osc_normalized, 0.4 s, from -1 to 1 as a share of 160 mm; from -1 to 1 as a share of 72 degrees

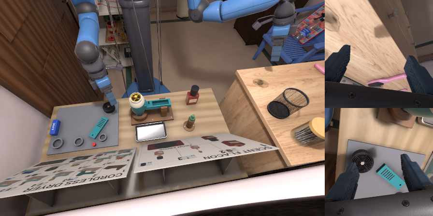R 431 -144 902, 22 9 -97, 86 46 24, 73. L 359 620 1045, 24 35 -90, -79 62 3, 94. Base. Camera 843 52 1461, -51 6 -86, 11 99 1

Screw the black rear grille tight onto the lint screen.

[-0.062, -0.209, -0.339, -0.092, 0.141, 0.309, -0.55, 0.000, 0.000, 0.000, 0.000, 0.000, 0.000, -1.00, 0.000, 0.000, 0.000]
